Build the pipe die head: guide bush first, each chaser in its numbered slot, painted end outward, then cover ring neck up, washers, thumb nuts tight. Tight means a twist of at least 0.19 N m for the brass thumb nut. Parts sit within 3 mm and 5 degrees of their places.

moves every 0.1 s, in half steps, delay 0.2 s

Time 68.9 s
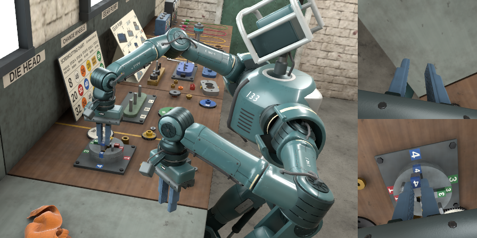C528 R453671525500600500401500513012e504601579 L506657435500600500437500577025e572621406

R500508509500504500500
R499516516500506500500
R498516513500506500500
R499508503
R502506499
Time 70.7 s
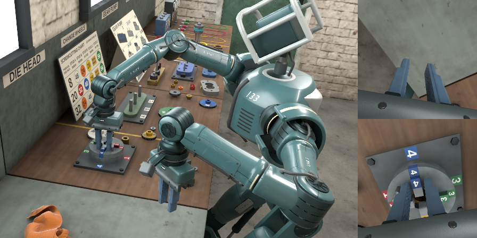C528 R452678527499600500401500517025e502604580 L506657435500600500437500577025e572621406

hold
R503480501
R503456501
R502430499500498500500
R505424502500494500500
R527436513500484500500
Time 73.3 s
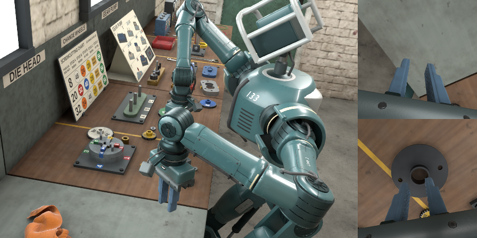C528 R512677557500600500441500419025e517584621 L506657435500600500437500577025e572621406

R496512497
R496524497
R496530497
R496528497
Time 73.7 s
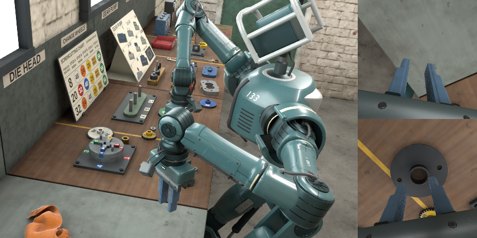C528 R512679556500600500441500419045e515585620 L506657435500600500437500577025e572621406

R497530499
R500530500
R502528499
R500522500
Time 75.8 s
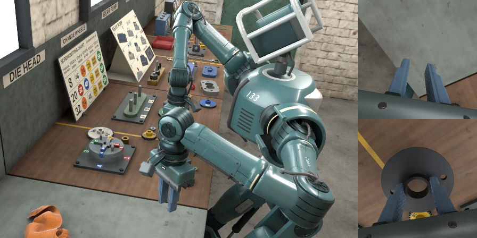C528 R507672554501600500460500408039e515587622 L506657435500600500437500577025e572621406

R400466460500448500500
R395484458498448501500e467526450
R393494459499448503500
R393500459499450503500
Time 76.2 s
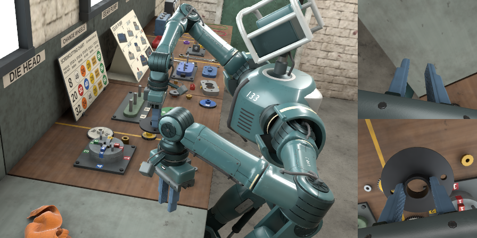C528 R488662547501600500496500400039e509591615 L506657435500600500437500577025e572621406

R395502458498450501500
R400508460498452501500
R412512465499456503500
R437518474499468503500
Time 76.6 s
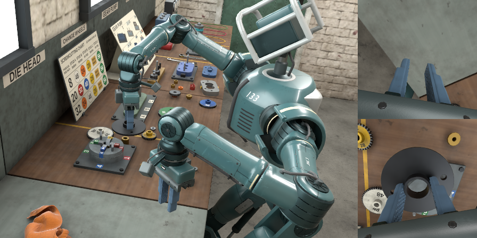C528 R466662539501600500532500405039e502600601 L506657435500600500437500577025e572621406

R462518484499478503500
R483512493
hold
hold
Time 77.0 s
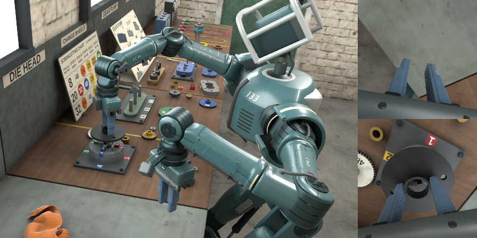C528 R454666534501600500551500414039e500606593 L506657435500600500437500577025e572621406

hold
R500500500
R501502502500502500500
R501504502
R501504502
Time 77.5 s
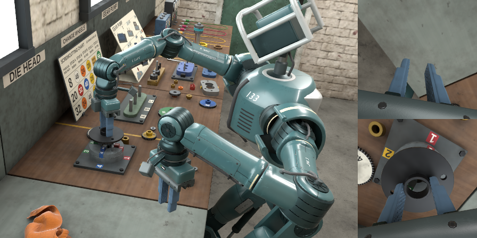C528 R454667534500600500551500414039e500606593 L506657435500600500437500577025e572622406

R500504500
R500504500
R500508500
R500512500
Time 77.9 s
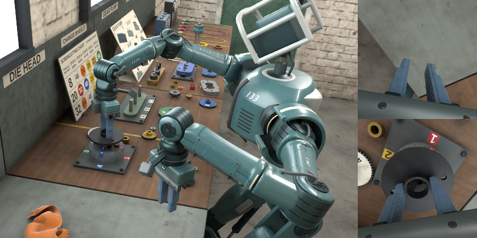C528 R454669534500600500550500414039e499607593 L506657435500600500437500577025e572622406

R500512500
R500512500
R500514500
R500512500
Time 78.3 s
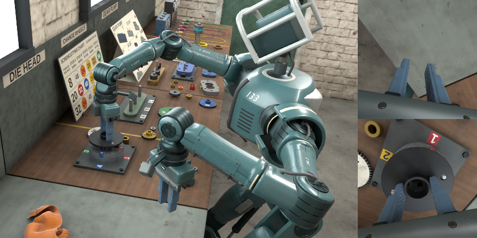C528 R454671534500600500551500414039e499609593 L506657435500600500437500577025e572622406

R500506500
hold
hold
R500500500500500500511
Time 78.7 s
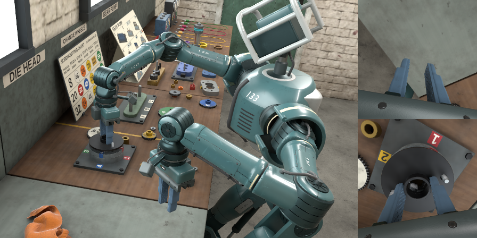C528 R454674534500600500551500414039e499610593 L506657435500600500437500577025e572622406

hold
hold
hold
hold
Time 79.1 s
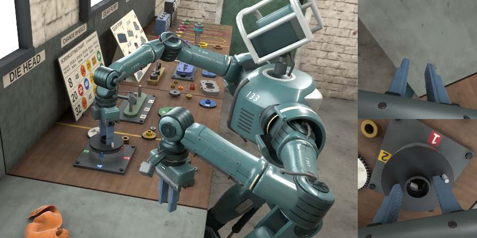C528 R454674534500600500550500414050e499610593 L506657435500600500437500577025e572621406

hold
R501478502
R507458501500504500500
R534452496500512500500
R568462492500522500500e517452525
R592474490500530500500
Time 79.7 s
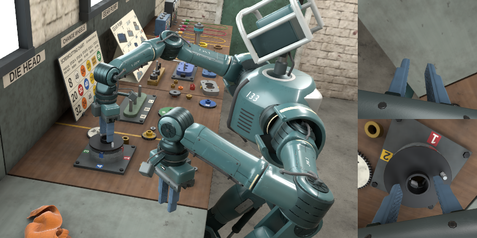C528 R455668534500600500549500413050e500606595 L506657435500600500437500577025e572622406

R607484489500536500500
R613494488502536499500
R615496487502536499500
R613498488499536498500
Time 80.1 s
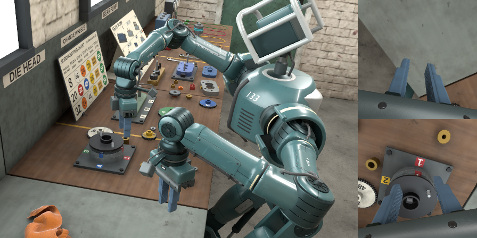C528 R474664532499600500529500404050e504596600 L506657435500600500437500577025e572622406

R613500488499536498500e525456496
R613504488501536497500
R612508486502536499500
R612516486500536500500
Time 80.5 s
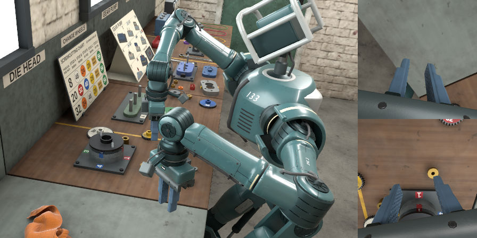C528 R498663529500600500503500400050e509587600 L506657435500600500437500577025e572621406

R606526487500534500500
R592542490501532497500
R571552493501530497500
R543550496499524498500
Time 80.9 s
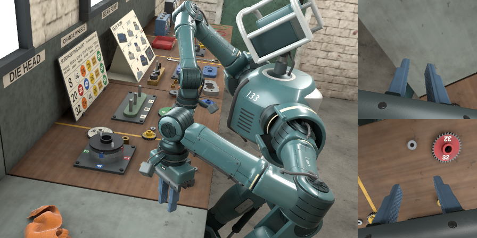C528 R521668526499600500479500402050e514580592 L506657435500600500437500577025e572621406

R520540499499516498500
R506522499
R500508500500502500500
hold
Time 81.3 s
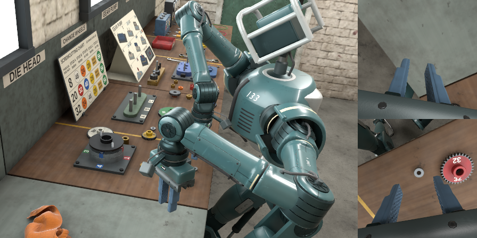C528 R529677525500600500464500407050e515580586 L506657435500600500437500577025e572621406

hold
R498520496500500500485
R495540496
R495552496
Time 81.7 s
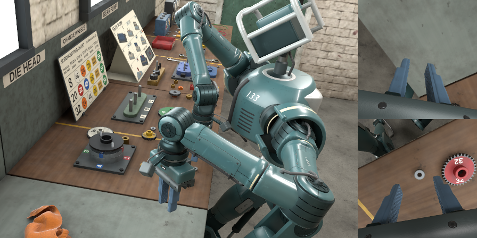C528 R529678525500600500464500407050e515580586 L506657435500600500437500577025e572621406

R497550499
R500542500
R500528500
R500514500
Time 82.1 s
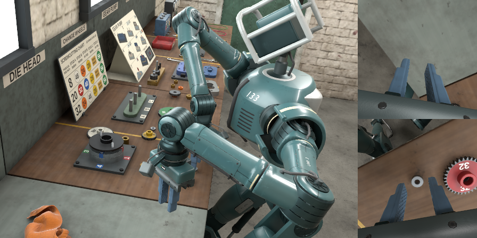C528 R528687525500600500464500407035e513584580 L506657435500600500437500577025e572621406

hold
hold
R500500500500500500465
hold
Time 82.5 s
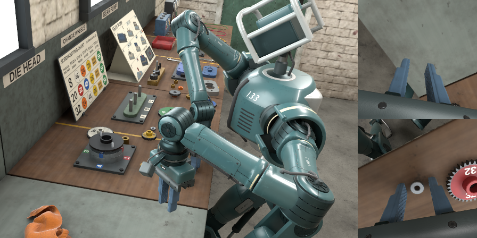C528 R528691525500600500464500407035e513586578 L506657435500600500437500577025e572621406

hold
hold
hold
hold
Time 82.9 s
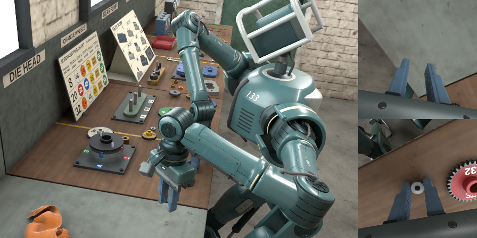C528 R528691525500600500464500407019e513586578 L506657435500600500437500577025e572621406

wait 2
R500474500
R497446499
R486418503
R470404507
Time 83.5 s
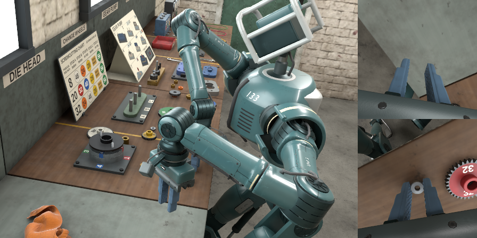C528 R528688524500600500464500407019e513585579 L506657435500600500437500577025e572621406

R447406512
R427420516
R408440519
R396458521
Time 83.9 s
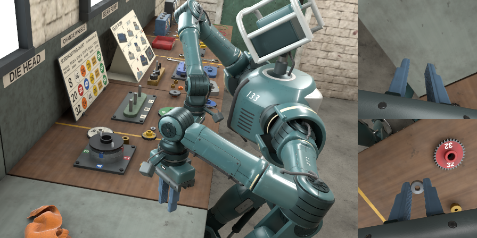C528 R520669526500600500464500407019e515580591 L506657435500600500437500577025e572621406

R389476524
R384488524
R386498523
R384500524
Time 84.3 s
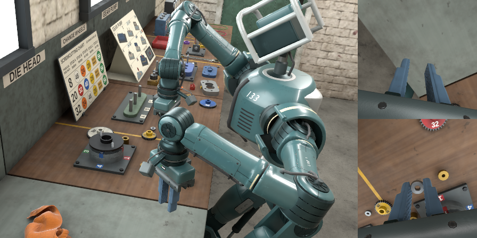C528 R495660532501600500464500407019e511585602 L506657435500600500437500577025e572621406

R384502524
R386504523
R386506523
R388510523
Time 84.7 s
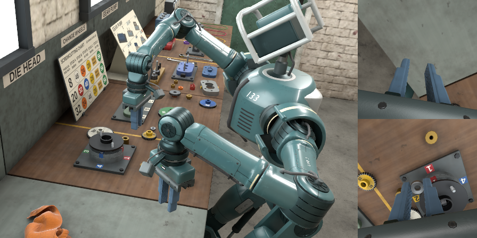C528 R471661537501600500464500407019e506592602 L506657435500600500437500577025e572621406

R397518522
R414528518499500503500
R446534510
R480534501e494516489
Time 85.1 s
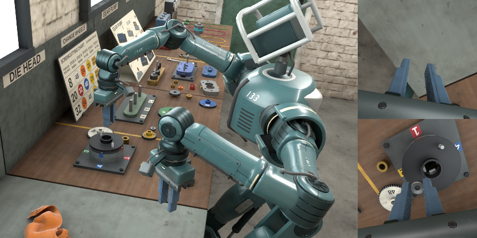C528 R450664543501600500464500407019e501602597 L506657435500600500437500577025e572621406

R497522499
hold
hold
hold
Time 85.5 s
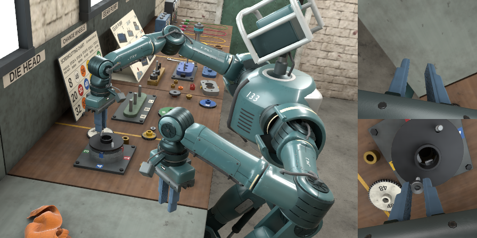C528 R448669543500600500464500407019e501604595 L506657435500600500437500577025e572622406

R501502497
R500506496
R501508497
R500508500
R500506500
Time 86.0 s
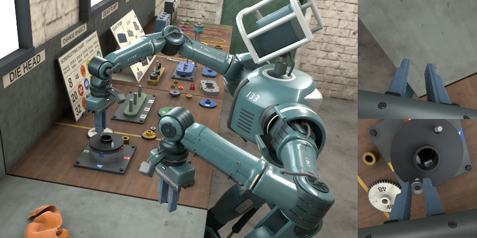C528 R448670542500600500464500407019e500605595 L506657435500600500437500577025e572622406

R500508500
R500510500
R500516500
R500516500
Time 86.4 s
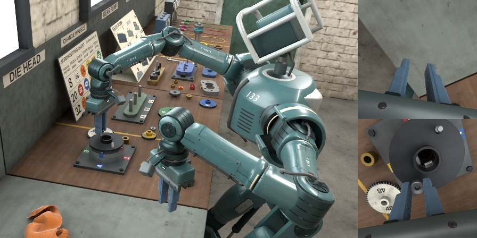C528 R448672542500600500464500407019e500605595 L506657435500600500437500577025e572622406

R500516500
hold
hold
hold
